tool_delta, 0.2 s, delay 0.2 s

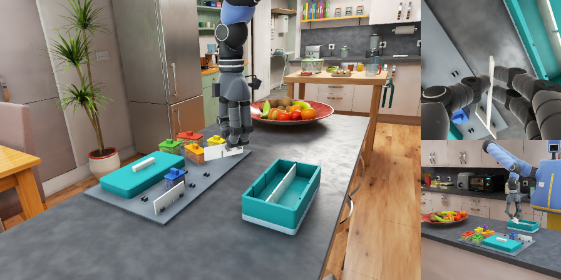R 41 251 670, -2 100 -2, 42 -1 -91, 0, tips 0 -10 176, 15 10 178, -15 10 178. Base. Camera 387, -2 34 94, 100 6 0

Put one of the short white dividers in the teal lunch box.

R553585499499497568500t500522487i500481491m500482491 B500500500
